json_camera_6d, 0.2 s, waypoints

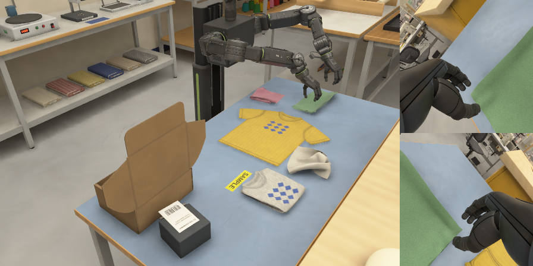R 538 -175 1697, 4 84 55, 89 22 -40, 33, tips 12 17 104, 17 63 106, 3 63 105, -11 63 102, -23 64 92. L 683 -271 1831, 4 83 55, -60 -42 68, 34, tips 13 -16 104, 17 -62 105, 3 -63 106, -11 -63 102, -23 -64 92. Base. Camera 882, -4 -84 -55
{"right": {"position": [0.538, -0.175, 1.697], "rotation": [0.452, -0.502, 0.737, 0.891, 0.219, -0.397], "gripper": 0.033, "thumb": [0.012, 0.017, 0.104], "index": [0.017, 0.063, 0.106], "middle": [0.003, 0.063, 0.105], "ring": [-0.011, 0.063, 0.102], "little": [-0.023, 0.064, 0.092]}, "left": {"position": [0.683, -0.271, 1.831], "rotation": [-0.796, 0.363, -0.485, -0.604, -0.416, 0.679], "gripper": 0.034, "thumb": [0.013, -0.016, 0.104], "index": [0.017, -0.062, 0.105], "middle": [0.003, -0.063, 0.106], "ring": [-0.011, -0.063, 0.102], "little": [-0.023, -0.064, 0.092]}, "base": [0.000, 0.000, 0.000]}

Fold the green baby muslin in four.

{"right": {"position": [0.536, -0.180, 1.706], "rotation": [0.351, -0.524, 0.776, 0.936, 0.164, -0.313], "gripper": 0.047, "thumb": [0.013, 0.010, 0.104], "index": [0.017, 0.069, 0.106], "middle": [0.004, 0.069, 0.105], "ring": [-0.011, 0.069, 0.102], "little": [-0.023, 0.071, 0.092]}, "left": {"position": [0.681, -0.266, 1.824], "rotation": [-0.862, 0.310, -0.401, -0.506, -0.456, 0.732], "gripper": 0.047, "thumb": [0.013, -0.010, 0.104], "index": [0.017, -0.069, 0.105], "middle": [0.003, -0.069, 0.105], "ring": [-0.011, -0.070, 0.102], "little": [-0.022, -0.070, 0.091]}, "base": [0.000, 0.000, 0.000]}
